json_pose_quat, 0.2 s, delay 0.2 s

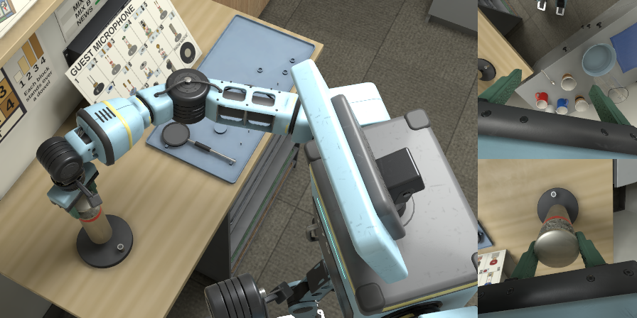R 594 -282 249, 0 -1 -100, 69 72 -1, 58. L 336 144 454, 0 0 -100, 0 100 0, 110. Base. Camera 388 359 1464, -12 -48 -87, -97 24 1
{"right": {"position": [0.594, -0.282, 0.249], "rotation": [0.000, -0.374, -0.927, 0.005], "gripper": 0.058}, "left": {"position": [0.336, 0.144, 0.454], "rotation": [0.000, 0.000, 1.000, -0.001], "gripper": 0.110}, "base": [0.000, 0.000, 0.000]}

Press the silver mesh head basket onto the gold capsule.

{"right": {"position": [0.594, -0.282, 0.235], "rotation": [0.001, -0.374, -0.927, 0.006], "gripper": 0.048}}
